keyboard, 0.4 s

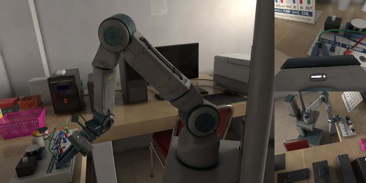R -315 421 580, -69 49 -53, -60 1 80, 11. Base. Camera 486, -2 29 96, 100 8 0

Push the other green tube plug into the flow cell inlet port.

> z15
